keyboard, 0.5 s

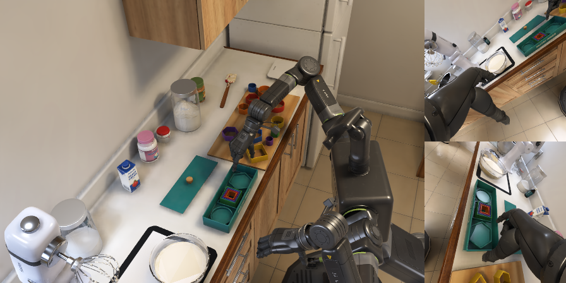R 46 1225 1166, 0 100 -1, -74 -1 -67, 59, tips 15 -4 125, 15 97 125, 6 43 74, -10 40 66, -22 40 59. L 133 1047 640, 0 100 0, 90 0 -43, 96, tips 15 12 123, 21 -106 124, 4 -106 125, -13 -107 122, -28 -104 102. Base. Camera 1331, -4 69 73, 100 6 0

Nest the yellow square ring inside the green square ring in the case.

R> d55 f20 w105 e23 L> d1 r1 w1
